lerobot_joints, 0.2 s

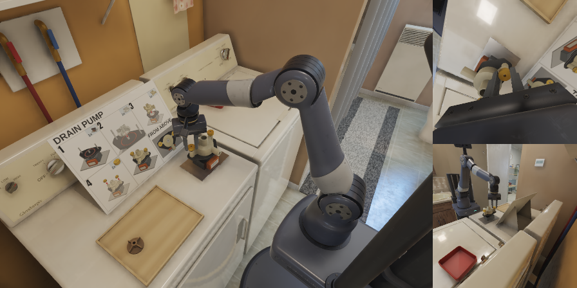R joints -14 36 70 0 74 49, 552 121 120, 1 0 -100, 58 81 0, 25. Torso joints 511. Camera 42 553 757, 49 -54 -69, -75 -67 0
{"j1.pos": -13.8, "j2.pos": 36.0, "j3.pos": 69.9, "j4.pos": -0.2, "j5.pos": 73.8, "j6.pos": 49.3, "grip.pos": 22, "t1.pos": 511.5}

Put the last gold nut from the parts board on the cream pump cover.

{"j1.pos": -13.9, "j2.pos": 36.0, "j3.pos": 69.9, "j4.pos": -0.3, "j5.pos": 73.7, "j6.pos": 77.0, "grip.pos": 18, "t1.pos": 511.4}
